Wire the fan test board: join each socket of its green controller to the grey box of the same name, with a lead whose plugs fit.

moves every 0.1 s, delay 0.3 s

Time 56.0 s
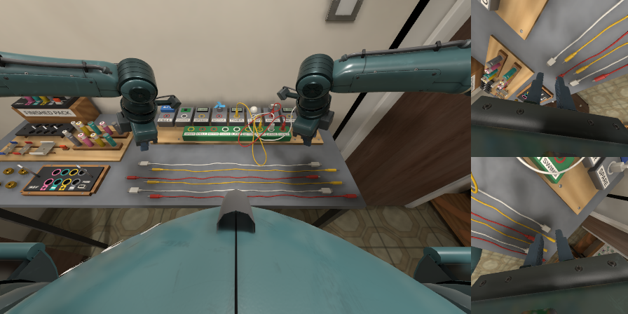C552 R553591332537592511549470582023e598522294 L429592329457590509536526411023e389520291 E500552

R503520497483482483500 L500519502487514514500e529505520
R502519497484483483500 L500519501487514513500
R501517497486485485500 L500517501488512512500
R501513497489488488500 L499515501490510511500
R501508498493494493500 L500509501494506507500
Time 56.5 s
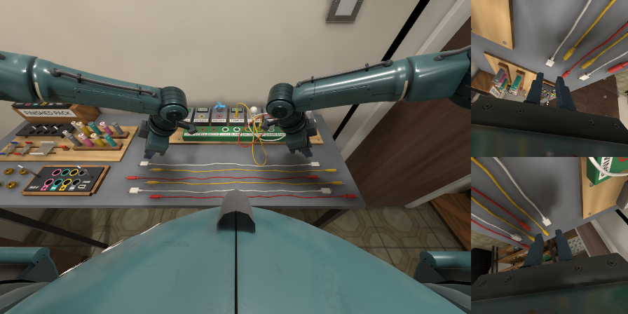C552 R555601330562578499514490599023e583527304 L428603330437577502508509401023e403524301 E500552

hold
R500500500500500500500
hold
R501501501 L499501500
R507505500 L493505501
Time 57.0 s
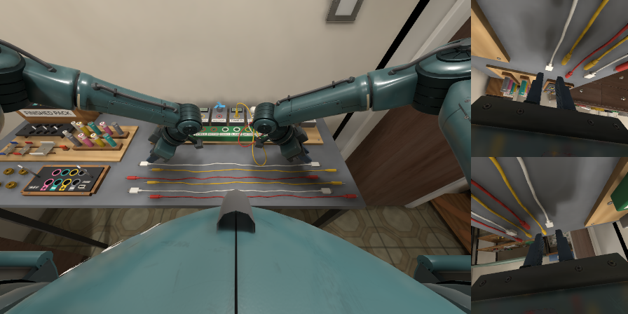C552 R555605329571570498502501600023e577530306 L428607330429570501498500400023e409527305 E500552

R515511500 L485510501
R521515500500499501500 L480514500500499499500
R522517500501499501500 L479516500
R516517499 L484516501
R508515500 L492514501
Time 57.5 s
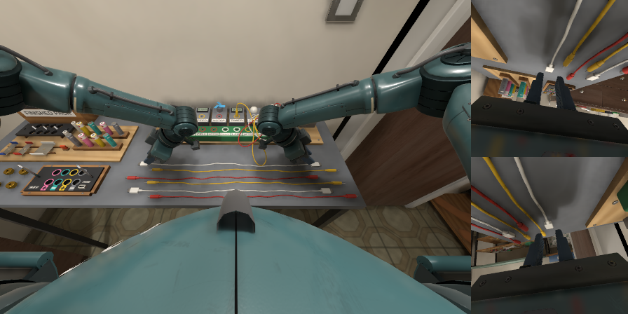C552 R560609329571571499502500600023e581532305 L423610330429571501499500400023e406529303 E500552

R503510501e498503501 L497510501
R501505500 L499505500
L500502500
hold
R500502500499500500477 L500501500500500500477
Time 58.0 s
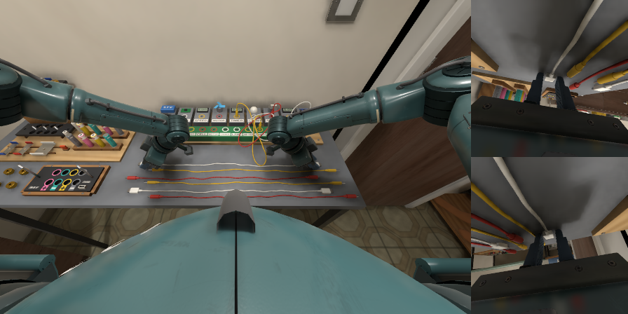C552 R565615329570571499502499600023e583534304 L419617331430571501499500400023e404532303 E500552

hold
hold
hold
hold
hold
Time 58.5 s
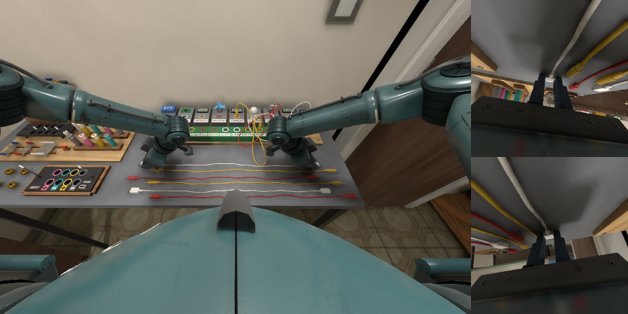C552 R565615329571571499502500600016e583535305 L419617331429571501499500400016e404532303 E500552

R499497502501500501500 L502497501501500499500
R496491503502501502500 L504492501502499498500
R492481508506506506500 L509484502505495495500
R487473514510510510500 L514479502509490491500
R484468520514514514500 L518478503513486486500
R483467523516516516500 L520478504515485484500
R481469525517517517500e509484493 L520478505516484483500e484487488
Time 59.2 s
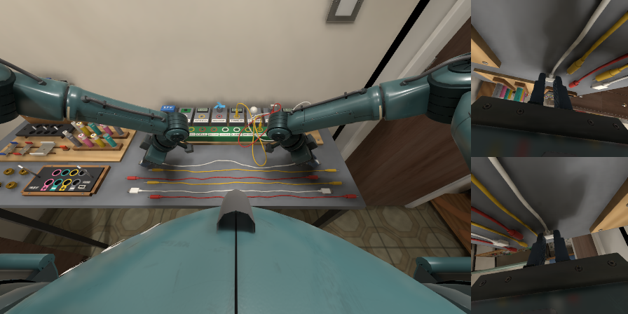C552 R563610331566575500507494600016e585531303 L421612331433574501504505400016e402529301 E500552

R479473526517517517500 L520479504517483483500
R477475526517518517500 L520482504517483483500
R477475526518518517500 L521485504516484483500
R477476527518517517500 L523489504516484483500
R477479527518517517500 L524494503516483483500
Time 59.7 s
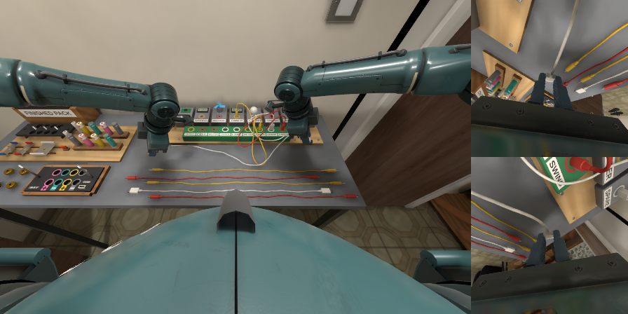C552 R553594344543590507540473588016e589524300 L432601333456589509536526411016e393524295 E500552

R476484527517517517500 L525497503517483483500
R476489527518517517500 L525497503517484483500
R474494527518517518500e497502502 L525497502516484483500
R474496527518516518500 L525498502516484482500
R474496528518516517500 L525498502517483482500e499507500
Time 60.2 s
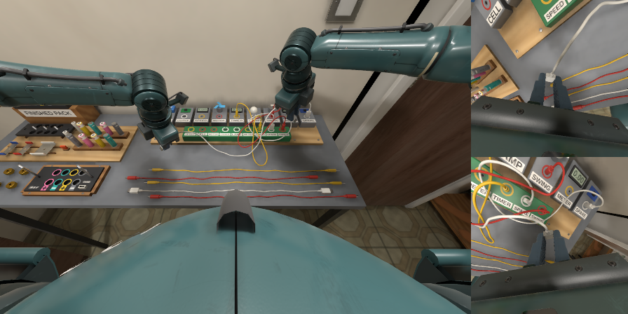C552 R541583358521594527573467560016e590523300 L444596335479594527569533436016e388526291 E500552

R474497527517517517500 L525498502517483483500e502508503
R474498527517517518500 L525498501516483483500e506511506
R474499526518517518500 L525499500516484482500
R475500524517516516500 L524499501517484483500
R477504521515514514500 L522500500516484484500
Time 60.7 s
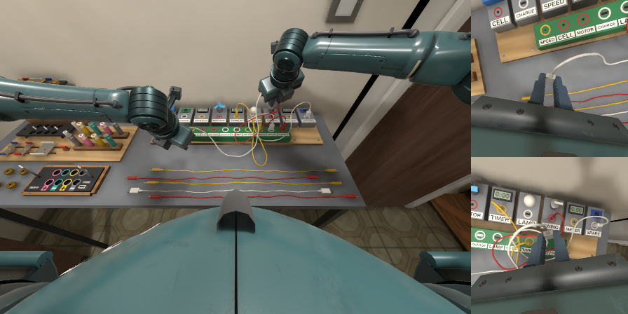C552 R527581372505585552595480524016e586527302 L457595336496586550592522468016e388530292 E500552

R485514514510509510500 L518500500512488488500
R493524506505505505500e494516503 L511500500507493492500
R498529502e495514502 L505499501503497496500
R499530501e496514501
R500527500e498513500
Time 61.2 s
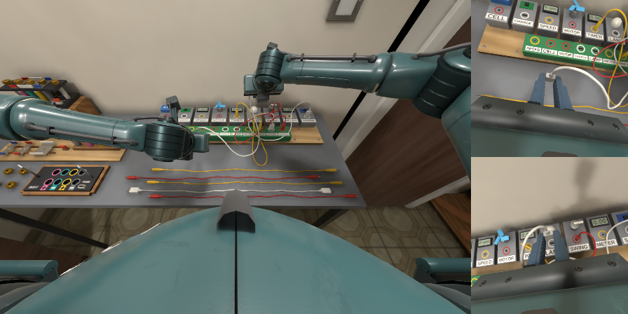C552 R517585382501571571600500499016e580535306 L468594336502571570600501496016e394538297 E500552

R501520499e499510500 L500500500
R500511499e499505500
hold
hold
hold
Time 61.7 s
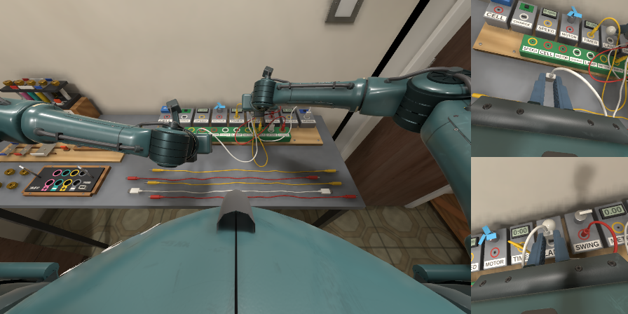C552 R517598383502570571600500498016e578540306 L469595336503570571600499497016e394539297 E500552

hold
R500503500
R500505500499500500500
R500508499
R500508499
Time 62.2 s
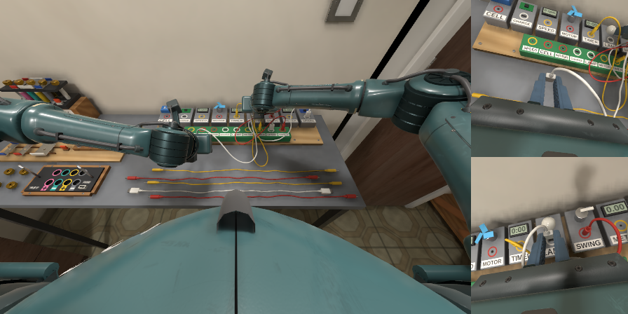C552 R517599383502570571600500498016e578541306 L469595336502570571600499497016e394539297 E500552

R500509499
R500509500
R500512499
R500515499
R500517498
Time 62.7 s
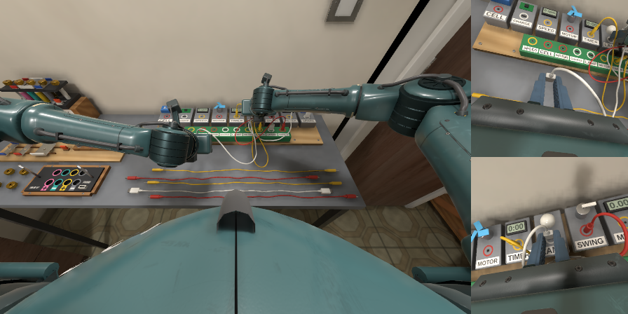C552 R517602383502570571600500498016e577543306 L469595336502570571600499497016e394539297 E500552

R500519498
hold
hold
hold
hold
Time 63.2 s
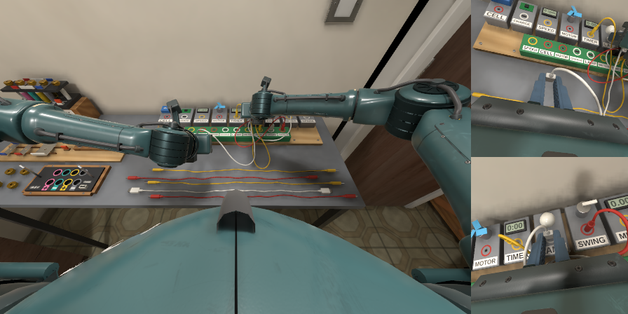C552 R516604383502569573600500497016e577545307 L469595336502570571600499497016e394539297 E500552

hold
hold
R500511499
R500508499
R500504499
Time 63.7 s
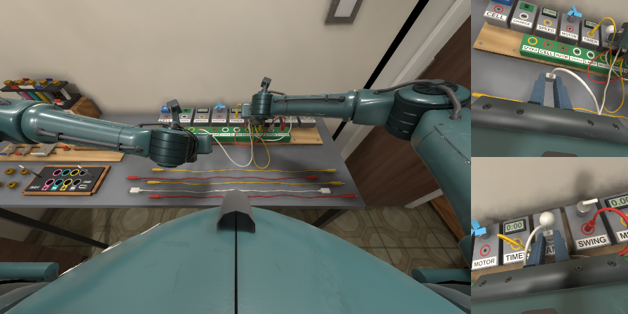C552 R516604383502569573600500497016e577545307 L469595336502570571600499497016e394539298 E500552

R500501499497499500510
R500500499
hold
hold
R500499500
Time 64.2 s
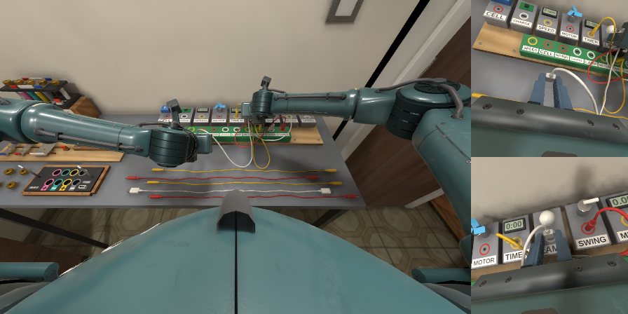C552 R516604382501571570600500498026e577544306 L469595336502570571600499497016e394539297 E500552

R500495498
R500490494e503491500
R500481489e507486499
R500474484500500500491e511483497
R502470476499500500500e515482495 L503497503
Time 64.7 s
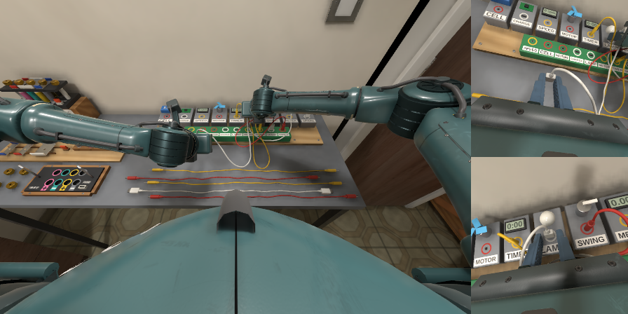C552 R516602381501571570600500498026e578542306 L469595336502570571600499497016e394539297 E500552

R507470468498498498500 L507493507
R520478460493493493500 L516485515
R533487455488488488500 L525477524
R541493453485485485500e536478477 L532473530
R545497452483484483500 L535476532e535485517
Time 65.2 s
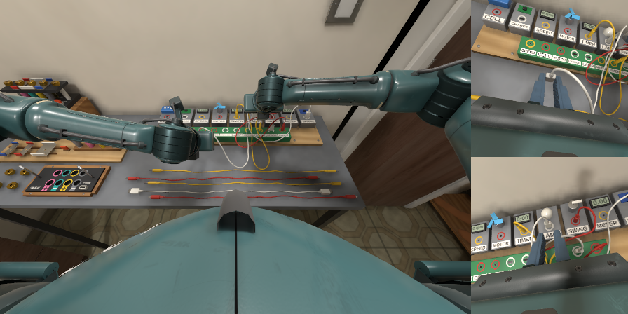C552 R520589367501574567600496503017e588534302 L472593339502570571600499497016e397538299 E500552

R546498452482483482500 L536483535
R546497452482483482500 L537490536
R546498452482483483500 L534500533
R545498454482483483500 L528507527
R542498456483484483500 L517517517
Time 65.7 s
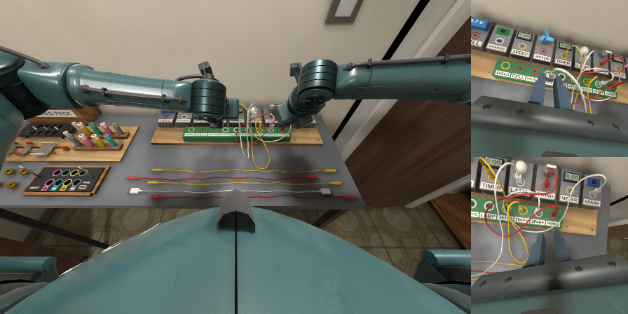C552 R542585342508589545590474535017e605524289 L489582356502570571600499498016e415532307 E500552

R537497462485486485500 L507527507
R525498474489491490500 L501533502e505516501
R513500487494495495500 L500533500e503514500
R505501496 L500526500
R502501499499500499500 L500519500
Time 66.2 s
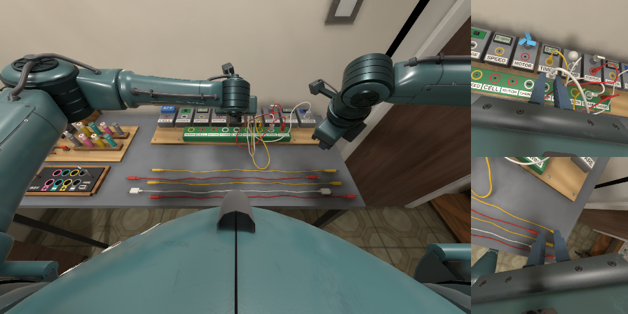C552 R561584322522594525570467563017e616522277 L498591364502570571600499497016e424538310 E500552

L500510500
R500500500 L500504500
hold
hold
hold
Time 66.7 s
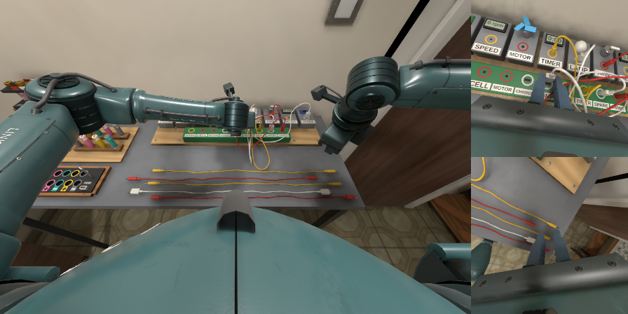C552 R562585321524594523568467565017e616523276 L498601364502570571600499497016e425544310 E500552

hold
hold
hold
hold
hold
